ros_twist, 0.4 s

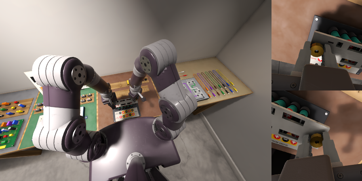R 322 -83 97, -1 0 -100, 58 -81 0, 25. L 318 101 96, -1 0 -100, 13 -99 -1, 25. Base. Camera 7 -14 749, 51 -11 -85, -22 -98 0

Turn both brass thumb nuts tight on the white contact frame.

right_twist: {linear: {x: 0.000, y: 0.000, z: 0.000}, angular: {x: -0.03, y: 0.01, z: -2.02}}
right_gripper: {position: 0.021}
left_twist: {linear: {x: -0.001, y: 0.002, z: 0.000}, angular: {x: -0.01, y: 0.01, z: -2.00}}
left_gripper: {position: 0.021}
cmd_vel: {linear: {x: 0.000, y: 0.000}, angular: {z: 0.000}}
